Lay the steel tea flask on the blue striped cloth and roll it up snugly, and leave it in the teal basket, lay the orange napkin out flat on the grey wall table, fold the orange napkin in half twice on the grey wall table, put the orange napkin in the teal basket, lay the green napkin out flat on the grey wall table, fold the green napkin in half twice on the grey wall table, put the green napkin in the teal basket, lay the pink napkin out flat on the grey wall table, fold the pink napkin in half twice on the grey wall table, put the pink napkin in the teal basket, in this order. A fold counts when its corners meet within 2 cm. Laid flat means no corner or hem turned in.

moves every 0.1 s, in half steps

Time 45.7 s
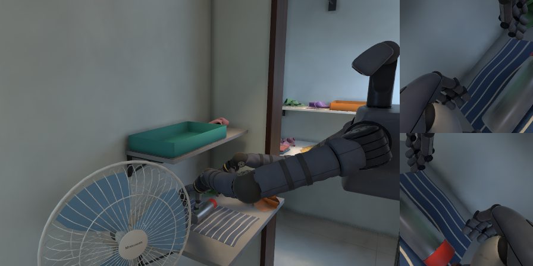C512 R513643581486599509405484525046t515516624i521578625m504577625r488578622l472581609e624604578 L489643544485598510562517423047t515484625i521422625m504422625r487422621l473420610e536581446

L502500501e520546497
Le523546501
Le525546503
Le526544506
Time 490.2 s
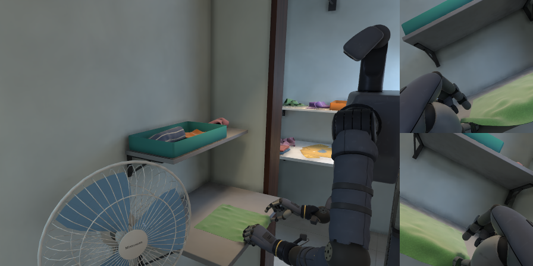C512 R580658554423560521449422536017t515524625i516569626m506543575r490540567l479539560e693612568 L547658506448559562553579470008t515469624i516437626m507457574r490460566l479461560e587605402

R511502494497500497500t500498500i500502500 L505506498t500496500i500504500
R511502494497500497500t500495500i500505500 L505508498498500499500t500496500i501505500
R509502493500498496500t500498500i499502500 L503508497t500496500i501504500
R503508497500498496500t500492500i499508500 Lt500496500i501505500
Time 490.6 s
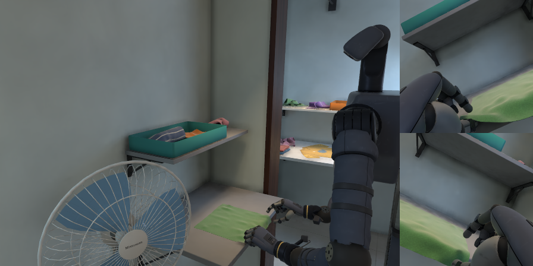C512 R582659553425563520446424537023t515520625i515573626m506543575r490540567l479539560e694611567 L548659506449559562554579469000t515465624i516442625m507457574r490460566l479461560e587605402

R497516503497500497500t500498500i500502500 Lt500496500i500505500
R492518505497500497500t500491500i500509500 Lt500496500
R490518505498498495500t500498500i500501500 L500500500t499496500i500505500
R492516505t500491500i500509500 Lt500496500i501505499
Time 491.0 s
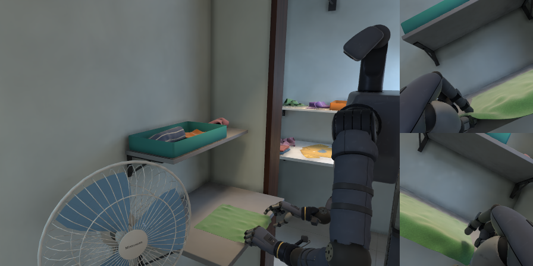C512 R580663554427565518444426538033t515513625i515580626m506543575r490540567l479539560e693611567 L548659506449559562554579469000t515461625i516446626m507457574r490460566l479461560e587605402

R492516505500500496500t500498500i500502500 Lt500495500i501506499
R486510508t500491499i500509499 Lt500493499i501507498
R482502512t500495499i500505499 Lt500493499i501506498
R482500514t500493500i500507500 Lt500495498i501505498
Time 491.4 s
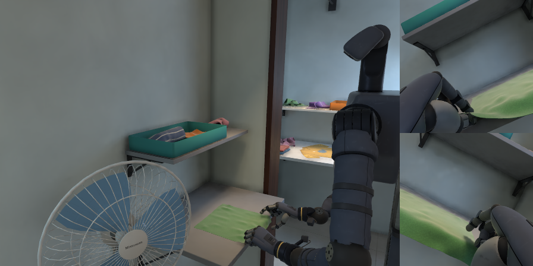C512 R577665556428567518443427538045t515506624i515588625m506543575r490540567l479539560e690612568 L548659506449559562554579469000t515459626i516446626m507457574r490460566l479461560e587605402

R480498512i500503500 Lt501491497i502509497m500500498r500500499l500500499
R480498512t500495500i500504500 Lt501487495i502514495m500500497r500500497l501500497
R482498512t500497500 Lt501486495i502515495m500500497
R488500508 Lm500500497r500500497l501499497
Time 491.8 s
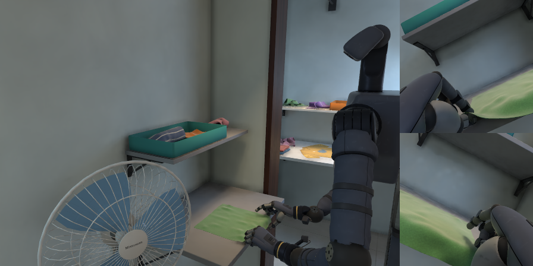C512 R573665559428567518443427538053t515500624i515593625m506543575r490540567l479539560e687613568 L548659506449559562554579469000t515459625i516448626m507457571r490460563l479461557e587605402

Lm500500497r500500497l501500497
Lm500500497l500500498
Lm500500497r500500497l500500498
Lm500500497l500500498
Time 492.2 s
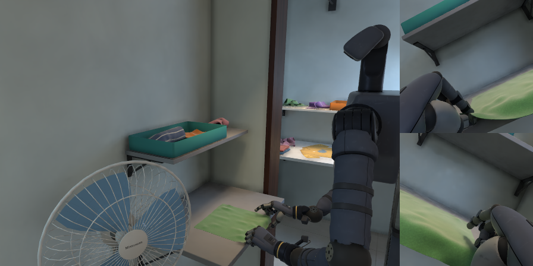C512 R573665559428567518443427538054t515500624i515593625m506543575r490540567l479539560e687613568 L548659506449559562554579469000t515460625i517448626m507456567r490460560l479461554e587605402

Rt500501500i500499500 Lm500500497r500499497l500499498
R502500501500500504500t500506501i500495501m500500498r500500498l500500499 Lm500500497l500499498
R502498501503502508500t500503500i500498500m500500499r500500499 Lr500499498
R500498500505502510500t500504500i500497500 Lm500499498r500499498l500499499
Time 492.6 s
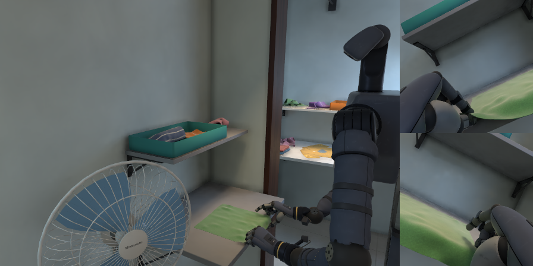C512 R573664559425563519446425537048t515504625i515590626m506544573r490540565l479539559e687613568 L548659506449559562554579469000t515460625i517448626m507456564r490459557l478460552e587605402

R500498500503500510500t500500499i500500499m500500501r500500501
R503496499502500507500t500502500i500498500 Lr499499499l500499499
R505496498502502505500t500508500i500493500m500500498r500501498l500500498 Lr499498499
R505496498t500501500i500499500m500500501r500501500l500500501
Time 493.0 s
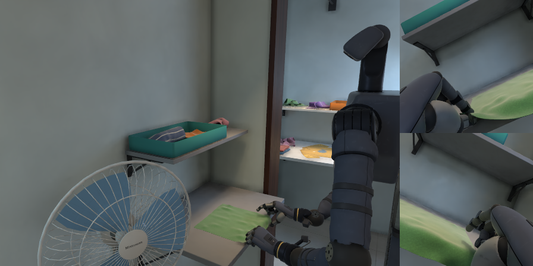C512 R573663559422559521450421536041t515509624i515585626m506544573r490541565l479539558e686614568 L548659506449559562554579469000t515460625i517448626m507455563r490457556l478458551e587605402

R505496498501500503500t500499500i500501500m500500501r500500501l500500501
R506496496501500503500t500498500i500502500m500500501
R508498495501500503500i500499500
R508500495t500505500i500494500m500500499r500500499l500500499
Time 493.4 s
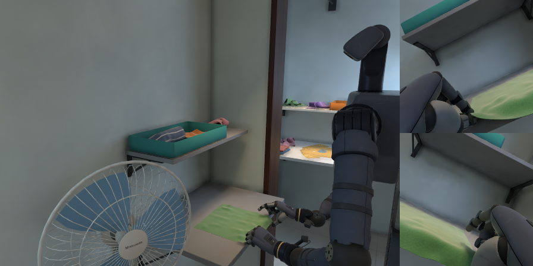C512 R575663558421558521451420536044t515507624i515586625m506543574r490540566l479539560e687613568 L548659506449559562554579469000t515460625i517448626m507455563r490457556l478458551e587605402

R506500496t500503500i500497500m500501500l501500500
R506500496501502503500t500503500i500497500m500500499
R506500496t501508500i501493500m500500498r500500498l500500498
R506500496t500501500i500498500m500499500r500500501l499500500
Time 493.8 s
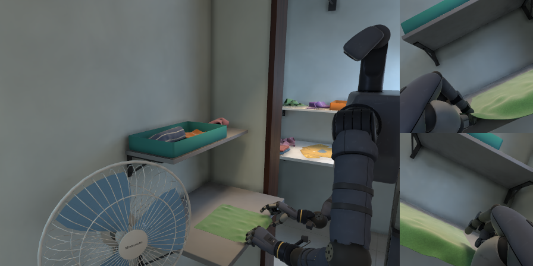C512 R576663557421557522453419536033t515513625i516579626m506544573r490540565l479539558e687614567 L548659506449559562554579469000t515460625i517448626m507455563r490457556l478458551e587605402

R506496496t500505500i500494500m500500499r500500499l500500499
R506496496t500499500i500501500m500500502r500500501l500500501
R506498496t500502500i500499500m500500501
R506498496i500501500
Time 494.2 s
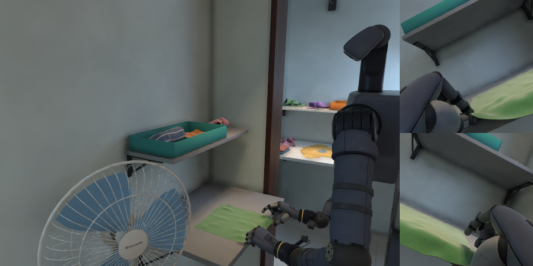C512 R578662556421557522453419536032t515514625i515579626m506543574r490540566l478539559e688613567 L548659506449559562554579469000t515460625i517448626m507455563r490457556l478458551e587605402

R505496498t500501500
R503498499
hold
hold
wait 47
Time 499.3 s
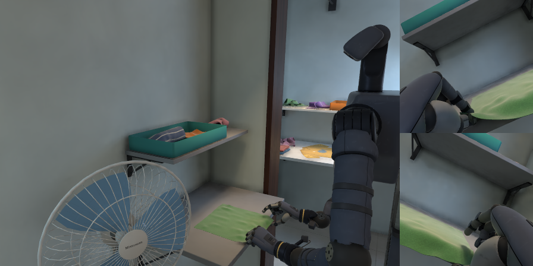C512 R578662556421557522453419536031t515515625i515579626m506543574r490540566l478539559e689613567 L548659506449559562554579469000t515460625i517448626m507455563r490457556l478458551e587605402

R503498499
R505494498t500505499i500495499m500500499
R506494496t500503500i500497500m500500501
R505494498t500503500i500497500m500501500
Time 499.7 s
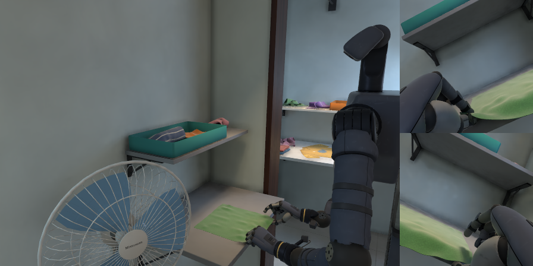C512 R579661555421557522453419536027t515518624i515575625m506543574r490540566l478539559e690613567 L548659506449559562554579469000t515460625i517448626m507455563r490457556l478458551e587605402

R503494499t500507499i500494499m500500498r500500498l501500499
R501494498t500504500i500495500m500501500r500500501l501500501
R501494498t500504500i500496500m500500501r500500501
R500494500t500501500i500499500m500500501r500500501l500500501
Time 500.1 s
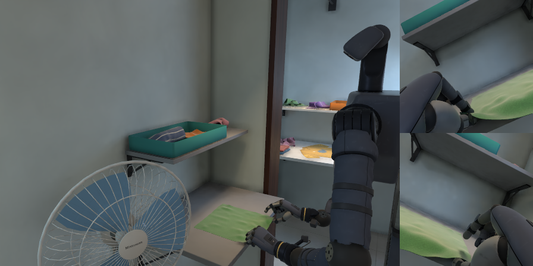C512 R579659555421557522453419536020t515523624i515571625m506544574r490540566l479539560e691612567 L548659506449559562554579469000t515460625i517448626m507455563r490457556l478458551e587605402

R499494502501500498500t500506499i500494499m500500498r500500498l500500498
R497492503t500503500i500496500m500500501r499500500l500500499
R495492502499498497500t500502501m500500501l500500501
R495494502t500499500i500501500r500500501l500500501
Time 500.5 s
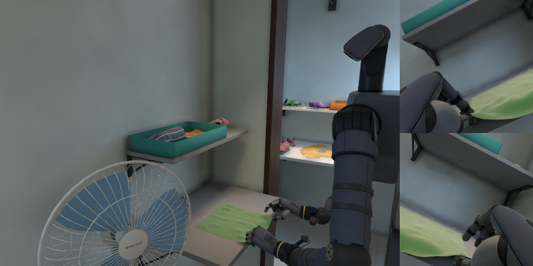C512 R578658555421558522451420535014t515526624i516567625m506544574r490540566l479539560e691612568 L548659506449559562554579469000t515460625i517448626m507455563r490457556l478458551e587605402

Rt500505499i500495499m500500498r500500499l500500499
Rt500502500i500499500m499500500r501500500l501500500
Rt500505499i500496499m500500499r500500499l500500499
Rt501508498i501493498m500500497r500500497l501500498
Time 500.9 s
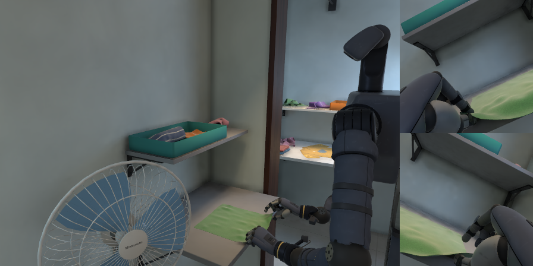C512 R578658555421558522451420536009t515530623i516564624m506544573r490540565l479539559e691612568 L548659506449559562554579469000t515460625i517448626m507455563r490457556l478458551e587605402

Rt500500501i500501500m500500501r500500501l500500501
Rt500501500i500499500m500500501r500501500l500501500
Rt499494502i499505502m500500502r500500502l500500502
Rm500500501
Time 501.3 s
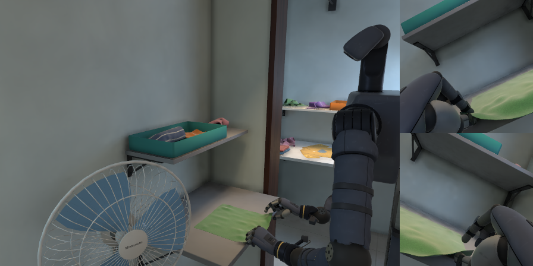C512 R578658555421558522451420536009t515530624i516565625m506543573r490540566l479539559e691612568 L548659506449559562554579469000t515460625i517448626m507455563r490457556l478458551e587605402

hold
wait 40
R503500499t500502500i499498500
Rt501506499i500496499l500500499
R503502499499500497500t501510498i501492498m500500498r500500498l500501498
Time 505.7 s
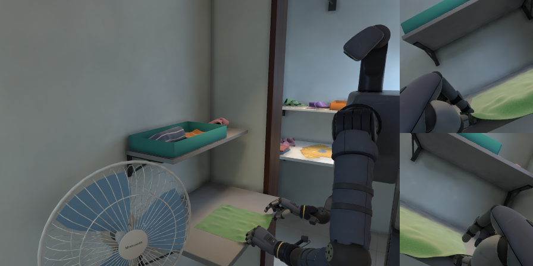C512 R579658555421558522451420536009t515530625i515564625m506543574r490540566l479539560e691612568 L548659506449559562554579469000t515460625i517448626m507455563r490457556l478458551e587605402

R501502498t500502500i500497500m500500501r499500500l501500500
R501502498t500502500i500498500m500501500r500500499
R500504500t499500501i499501501m500500501r500500501l500500501
R501504498t499503500i500497500
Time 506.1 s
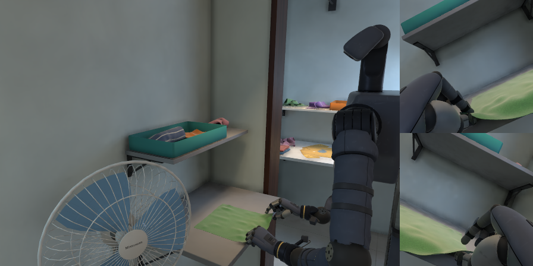C512 R579658555422559521450421536003t515534624i516561625m506544574r490540565l479539559e692612568 L548659506449559562554579469000t515460625i517448626m507455563r490457556l478458551e587605402

R501504498t500504500
R503504497t500505500i500496500
R503504497t500504500i500496500
Rt500504500i500496500
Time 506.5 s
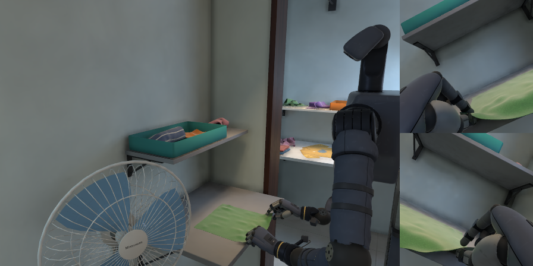C512 R579659554422559521450421536000t515539624i516557625m506543574r490540566l478539560e691612567 L548659506449559562554579469000t515460625i517448626m507455563r490457556l478458551e587605402

Rt500504500i501496500
Rt500505500i501496500
Rt500506500i501495500
Ri501494499
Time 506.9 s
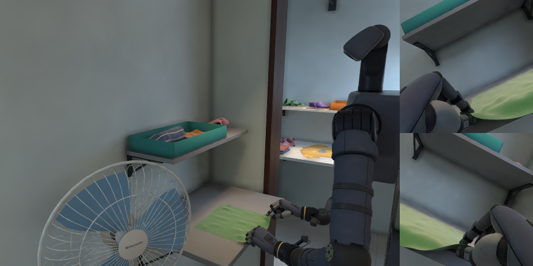C512 R579659554422559521450421536000t515541625i516555626m506543574r490540566l478539560e691612567 L548659506449559562554579469000t515460625i517448626m507455563r490457556l478458551e587605402

Rt500506499i501492498
Rt500507498
Rt500512496i501488496m500500499r500500499l500500499
Rt500516495i502485495m500500497r500500497l501500497
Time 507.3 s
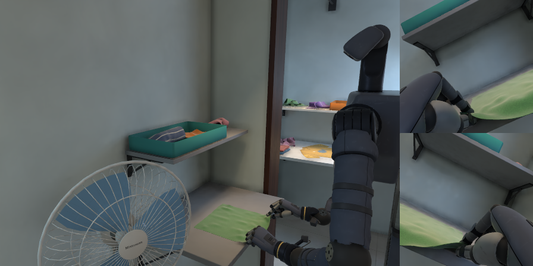C512 R579659554422559521450421536000t515541626i516554626m506543574r490540566l478539559e691612567 L548659506449559562554579469000t515460625i517448626m507455563r490457556l478458551e587605402

Rt501517494i503484494
Rm500500497r500500497l501501497
Rm500500497r500500497l501500498
Rm500500497l500500498
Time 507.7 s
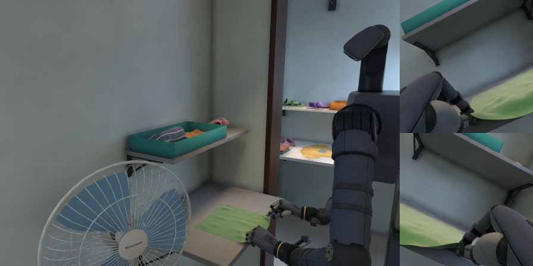C512 R579659554422559521450421536000t516542626i517553626m506543570r490540562l479540556e691612567 L548659506449559562554579469000t515460625i517448626m507455563r490457556l478458551e587605402

Rm500500497r500500497l500500498
Rm500500497l500500498
Rm500500497r500501497l500501498
Rm500500497l500501498
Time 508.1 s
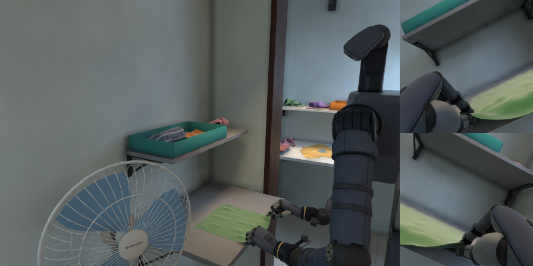C512 R579659554422559521450421536000t516542626i517553626m506543566r490540559l479540553e691612567 L548659506449559562554579469000t515460625i517448626m507455563r490457556l478458551e587605402

Rr500501498l500501498
Rm500501498r500501498
Rl500501499
Rm500501499r499501499
Rr499502499
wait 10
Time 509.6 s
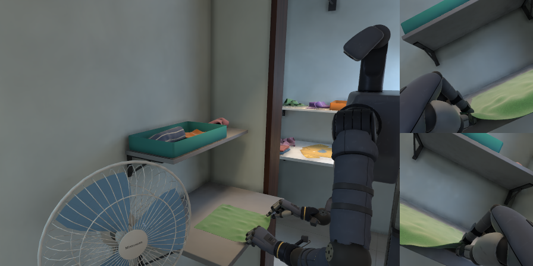C512 R579659554422559521450421536000t516542626i517553626m506545563r490543556l478542551e691612567 L548659506449559562554579469000t515460625i517448626m507455563r490457556l478458551e587605402

R497492503500500496500 L497492503498500499500
R493484506497500492500 L493484506495500496500
R488474508495500492500 L488474508494502493500
R483468511495498490500 L484468509493502491500
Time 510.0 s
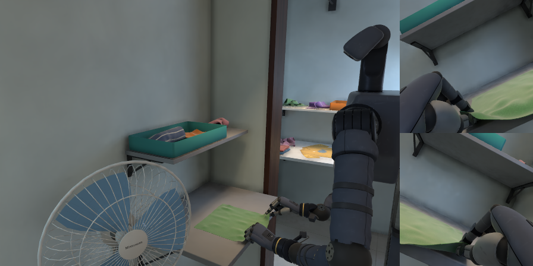C512 R578656555425563520447424538000t516542626i517553626m506545563r490543556l478542551e693611568 L546656507451563560556576467000t515460625i517448626m507455563r490457556l478458551e587604401

R480466514495498485500 L481466510490502487500
R480466514491498484500 L480466512488502487500
R479466515491498484500 L480466514488502487500e478486491
R478468517492498482500 L479466515489502485500
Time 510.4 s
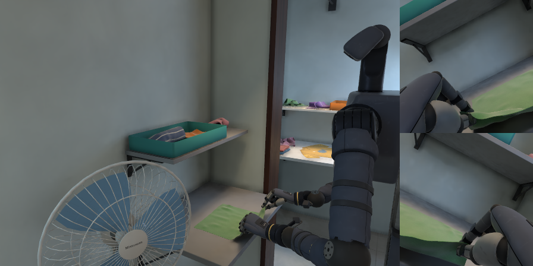C512 R574649558433572515437433540000t516542625i517554626m506545563r490543556l478542551e694610570 L542649509458572555562567460000t515460625i516448626m507455563r490457556l478458551e583601398

R476468517490498481500 L475468516488502482500
R474470518488498480500 L474470518486502482500
R471474519489500479500 L473474520486502482500
R469480518489500479500 L471480519484502481500
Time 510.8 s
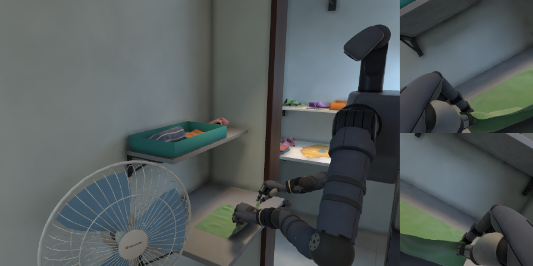C512 R568643562444583508428447545000t516543625i517554626m506545563r490543556l478542551e688609577 L537643513469582548570554453000t515460625i516448626m507455563r490457556l478458551e574598399

R469484520487498478500 L469482520485502479500
R468486522487498478500 L469484520485502479500
R467486524487498478500 L468486522486502480500
R467488524489496479500 L466490521486502482500
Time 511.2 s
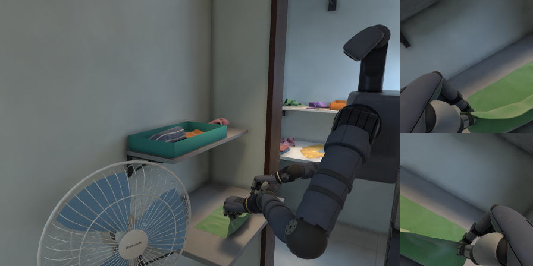C512 R561640566459591500420464548000t516543625i517554626m506545563r490543556l478542551e676607586 L530640517483591539576537446000t515460625i516448626m507455563r490457556l478458551e561594405

R467492524488498480500 L466492521486502482500
R465496523488498480500e444480534 L465494523486502480500
R466498521488498480500 L467498524486502480500
R465504523488498480500 L466504521488502482500
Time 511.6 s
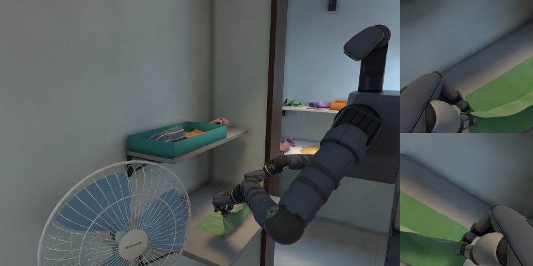C512 R554639571473596491415480549000t516543625i517554626m506545563r490543556l478542551e664603593 L523639522497596529579520442000t515460625i516448626m507455563r490457556l478458551e551589413

R468510522488498480500 L468510522488502482500
R468514522489498483500 L469514520489502483500
R469516520489498485500 L470516521489502483500
R471518519489498485500 L469518520489500485500e473486541
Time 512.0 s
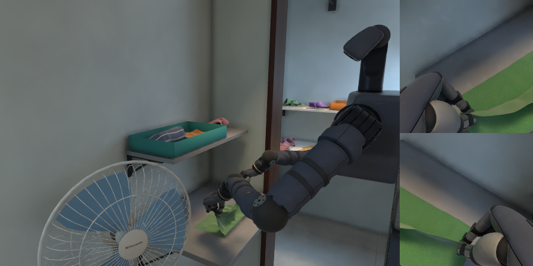C512 R548642575486597482412497548000t516543625i517554626m506545563r490543556l478542551e654600595 L516642526511597520580504440000t515460625i516448626m507455563r490457556l478458551e544587422

R472520521491500486500 L471518519490500487500
R471520519492500488500 L472520517492502488500
R474522518494498489500 L474524518494502489500
R476526517494498489500 L475524516495500490500
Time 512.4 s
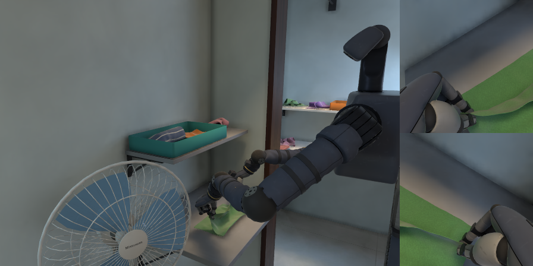C512 R542647579497597475412509547000t516543625i517554626m506545563r490543556l478542551e645598595 L510647530520597513579492439000t515460625i516448626m507455563r490457556l478458551e540585431

R476528517495500492500 L477528515495500490500
R477528515494500493500 L478528513495502492500
R483522511496500494500 L483522511496502494500
R488514508497500497500 L488514508497500497500
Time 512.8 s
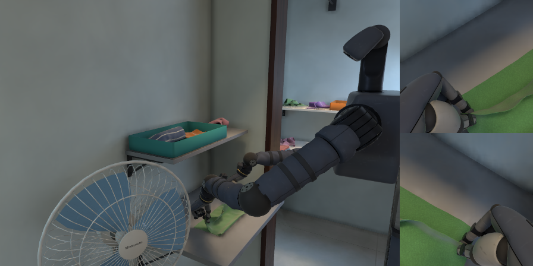C512 R537653582503596471413516546000t516543625i517554626m506545563r490543556l478542551e638597593 L506653533527596510577484439000t515460625i516448626m507455563r490457556l478458551e539586439

R494508504 L494508504
R500502500500500500500
hold
hold
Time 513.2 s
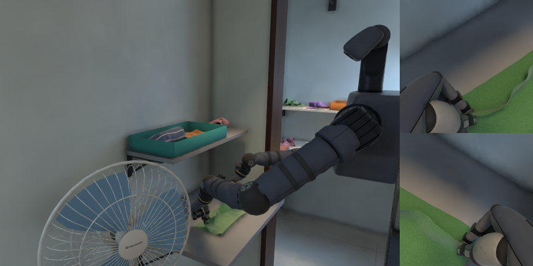C512 R537654583503596471413517546000t516543625i517554626m506545563r490543556l478542551e637597592 L505654533528596509577483439000t515460625i516448626m507455563r490457556l478458551e539586440

hold
hold
hold
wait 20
R497502503 L497502501501500498500
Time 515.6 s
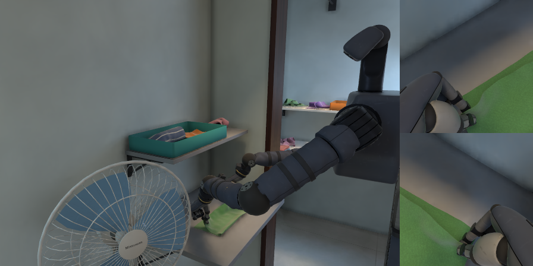C512 R537654583503596471413517546000t516543625i517554626m506545563r490543556l478542551e637597592 L505654533527596509578484439000t515460625i516448626m507455563r490457556l478458551e539586440

R492504503 L495504502
R489504506499500497500 L493506506
R488506508 L492510505498498499500
R488508508 L490510505
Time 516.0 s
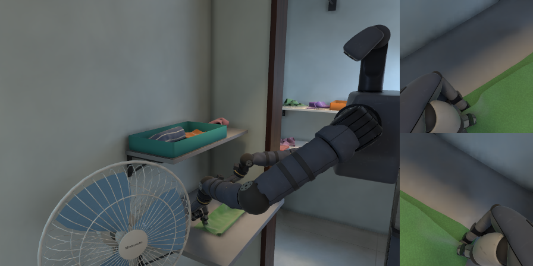C512 R534655584504595470413518546000t516543625i517554626m506545563r490543556l478542551e634596592 L504655534529595509578483440000t515460625i516448626m507455563r490457556l478458551e539586442

R489510506 L491510507499498497500
R489510506498502499500 L491510507499500497500
R489510506499500497500 L492512505499500497500
R492510505 L494510504
